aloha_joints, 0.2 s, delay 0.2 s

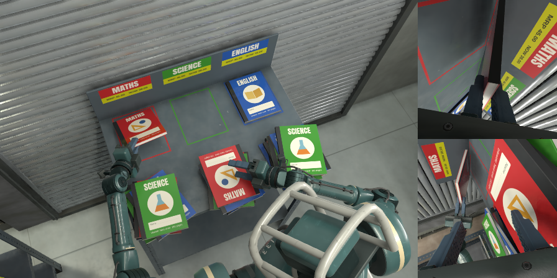R joints 20 36 -49 126 19 -42 -68, 436 -14 1012, 64 66 -39, -27 -28 -92, 66. L joints 32 37 -22 77 77 -40 -110, 656 269 998, 76 -49 -42, 49 3 87, 12. Torso joints 484. Base. Camera -15 287 2302, 41 -18 -90, -37 -93 2
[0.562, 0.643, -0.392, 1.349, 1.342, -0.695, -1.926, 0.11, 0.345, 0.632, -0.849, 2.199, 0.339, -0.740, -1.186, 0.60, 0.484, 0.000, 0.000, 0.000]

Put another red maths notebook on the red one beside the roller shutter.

[0.568, 0.609, -0.393, 1.276, 1.384, -0.681, -2.016, 0.22, 0.316, 0.593, -0.875, 2.152, 0.281, -0.705, -1.193, 0.60, 0.484, 0.000, 0.000, 0.000]
